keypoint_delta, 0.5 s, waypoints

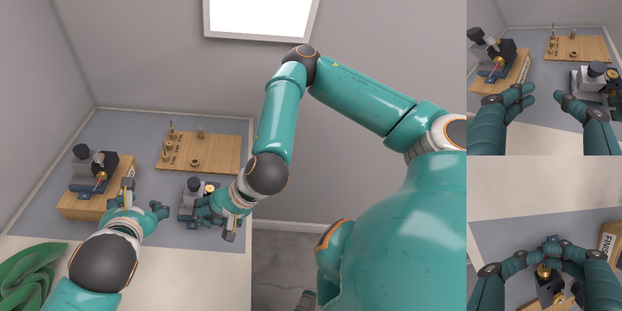R -31 535 288, -44 89 9, -89 -44 4, 0, tips 0 -10 130, 12 6 130, -12 7 131. L -173 466 286, -14 64 75, 99 14 7, 28, tips 0 23 145, 12 -22 146, -12 -22 146. Base. Camera 587, 3 73 68, 100 -4 0

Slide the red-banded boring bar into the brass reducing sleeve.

R501500515504502498496498498t500505497i500496498m500495498 L500500500504501500495500500t500500500i500499500m500500500 B500500500
